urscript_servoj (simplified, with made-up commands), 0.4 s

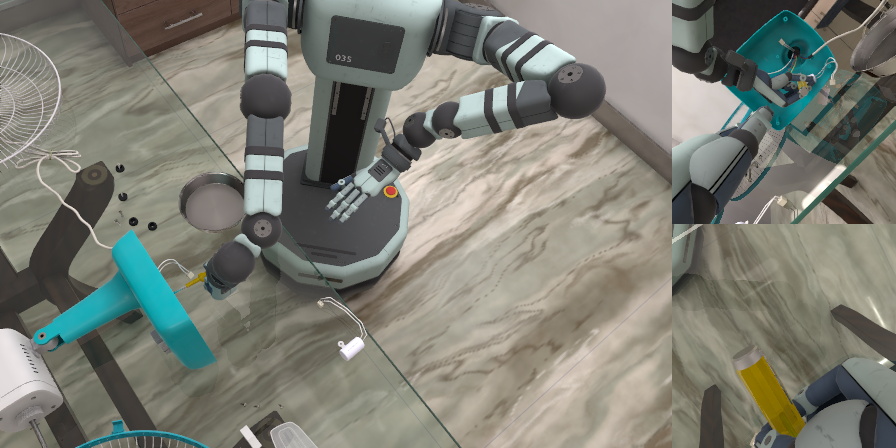R joints 100 -11 -2 39 37 -71 -75, 565 -231 58, -50 -67 -54, 37 39 -84, 0, tips 15 35 103, 15 42 104, 5 39 51, -9 36 47. L joints 120 33 44 144 15 49 -50, 386 36 101, 23 -18 -96, -74 60 -29, 24, tips 47 -87 62, 23 -122 80, 4 -126 90, -15 -121 82. Torso joints 639. Camera 1059 -27 1133, -51 3 -86, -13 99 11
right: servoj([1.7469, -0.1937, -0.0348, 0.6779, 0.6486, -1.2367, -1.3060])
right: rq_move(255)
right: set_thumb([0.015, 0.035, 0.103])
right: set_index([0.015, 0.042, 0.104])
right: set_middle([0.005, 0.039, 0.051])
right: set_ring([-0.009, 0.036, 0.047])
left: servoj([2.0975, 0.5772, 0.7688, 2.5150, 0.2589, 0.8579, -0.8758])
left: rq_move(178)
left: set_thumb([0.047, -0.087, 0.062])
left: set_index([0.023, -0.122, 0.080])
left: set_middle([0.004, -0.126, 0.090])
left: set_ring([-0.015, -0.121, 0.082])
set_torso([0.639])

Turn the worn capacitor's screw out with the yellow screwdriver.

right: servoj([1.9764, 0.1113, 0.3967, 1.1148, 0.6874, -0.7334, -1.2876])
right: set_thumb([0.017, 0.064, 0.086])
right: set_index([0.020, 0.017, 0.088])
right: set_middle([0.005, 0.038, 0.052])
left: servoj([2.0979, 0.5770, 0.7688, 2.5144, 0.2593, 0.8570, -0.8752])
left: set_thumb([0.047, -0.087, 0.063])
left: set_middle([0.004, -0.129, 0.086])
